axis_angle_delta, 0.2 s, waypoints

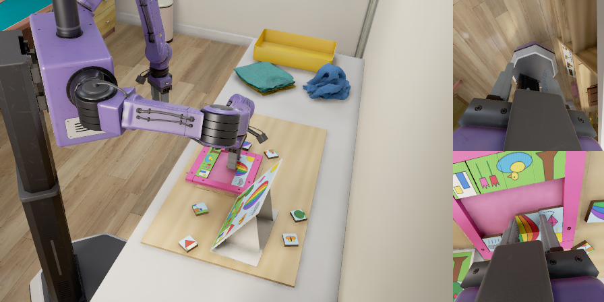R 494 -159 838, -1 0 -100, 65 76 0, 38. L 353 216 867, 0 0 -100, 26 -97 0, 51. Base. Camera -46 -1173 1781, 35 70 -62, 91 -40 7

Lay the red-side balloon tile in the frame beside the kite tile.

right position: 0.1 0.0 0.0; gripper: 5.3
left position: 0.0 0.0 0.0
base: 0.0 0.0 0.0
